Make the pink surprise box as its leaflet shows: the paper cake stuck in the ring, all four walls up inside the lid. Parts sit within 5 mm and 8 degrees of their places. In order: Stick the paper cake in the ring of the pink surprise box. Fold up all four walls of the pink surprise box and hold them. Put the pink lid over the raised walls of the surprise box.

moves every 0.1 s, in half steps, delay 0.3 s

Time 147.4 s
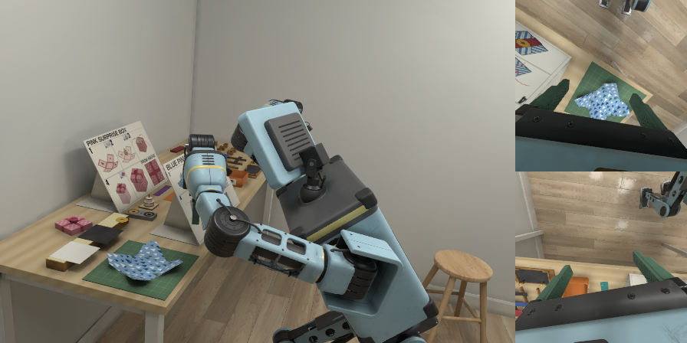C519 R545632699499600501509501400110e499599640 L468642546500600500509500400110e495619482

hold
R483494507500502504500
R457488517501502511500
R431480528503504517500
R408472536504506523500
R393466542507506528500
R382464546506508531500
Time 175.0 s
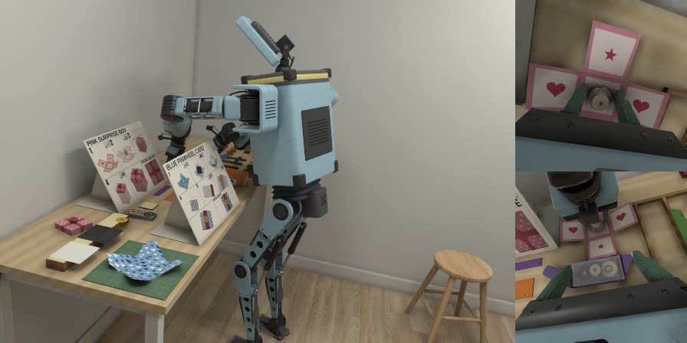C519 R442663747434574514521500598110e533642789 L405680754481598503520501598049e423591685

R458534507 L474500506497502478500
R458534509500500498500e481498481 L478506505
R462530508 L482510503
R470524506 L490512501
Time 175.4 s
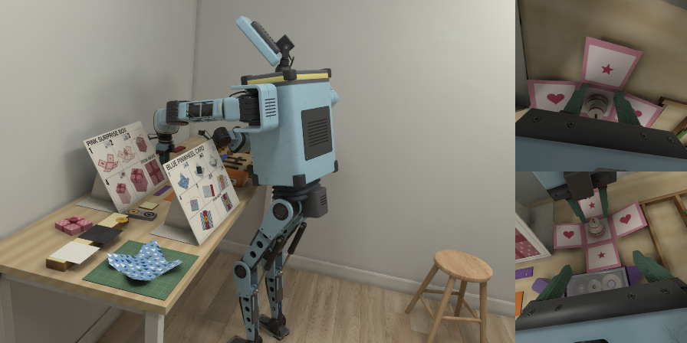C519 R433671749435575513520500598110e529640787 L399680755507600498520500598049e428597694

R476516505500500500500 L496510500
R486512503
R494506500
hold
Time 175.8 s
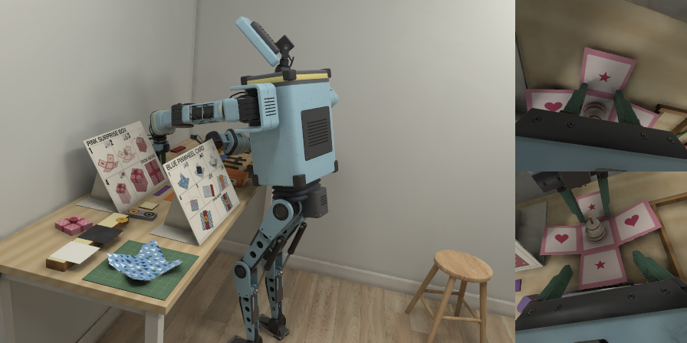C519 R424678751436576513520500598110e525640784 L397682756509600498521500598049e430599697

R498502500
hold
R500500500
hold
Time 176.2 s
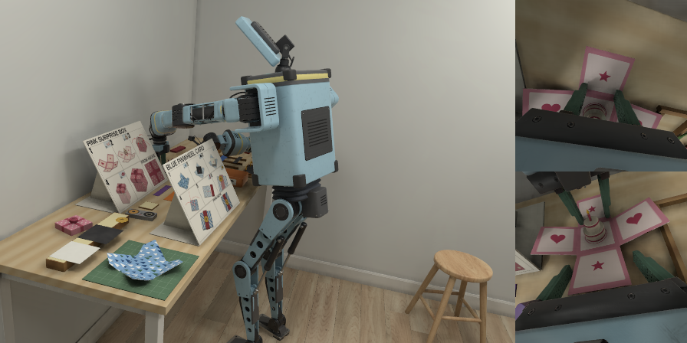C519 R424678751436576513520500598110e525639783 L397682756509600498521500598049e430599697

hold
hold
R490502501
R480504501500502500500
R476504503
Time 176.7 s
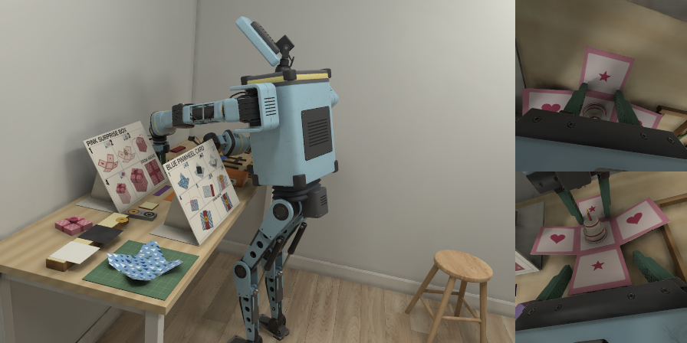C519 R424678751436576513520500598110e525639783 L397682756509600498521500598049e430599697

R478502503
R484494503500500508500
R490486503503500516500
R492482502505500520500
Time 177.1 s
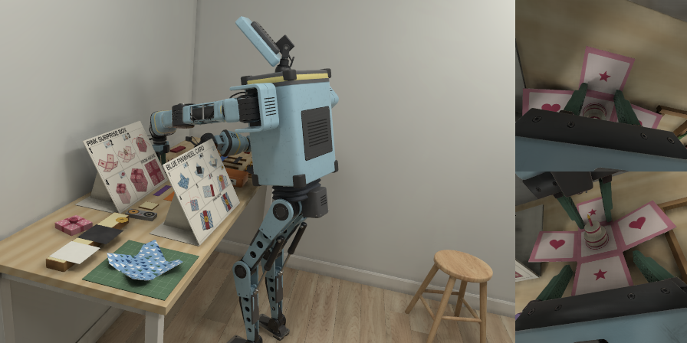C519 R419679752436576514521500598110e522638781 L397682756509600498521500598049e430599697

R488480503505500522500
R486482505503500522500
R484484505503500520500
R482496503503500514500
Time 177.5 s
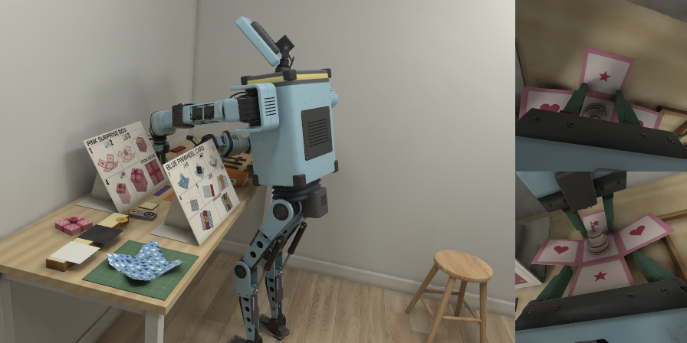C519 R417675752426566516521500598110e524639782 L397682756509600498521500598049e430599697

R482508503502500506500
R480514505502500502500
R478514505500500502500
R482514503 L500500500
